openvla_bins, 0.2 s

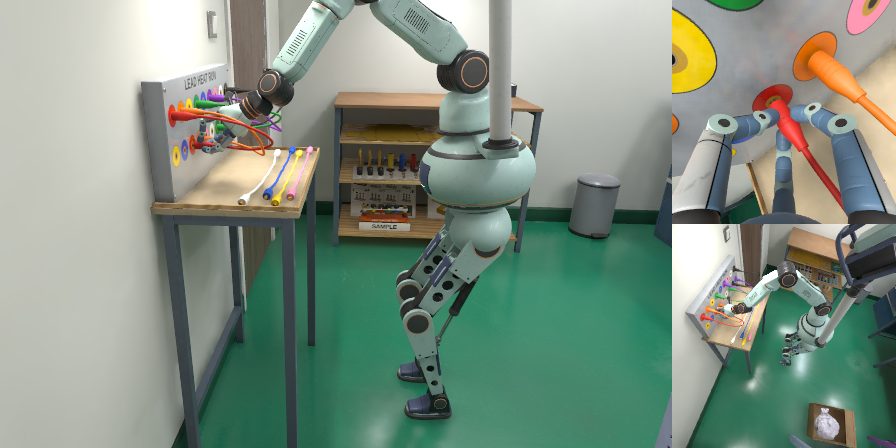R -358 -221 1402, -81 51 29, 59 65 48, 17, tips 0 -14 144, 16 7 146, -15 9 146. Base. Camera 1245, 1 -93 -36

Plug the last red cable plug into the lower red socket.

129 128 127 128 128 128 24 128 128 128 128 128 128 128 128 128 128 128 128
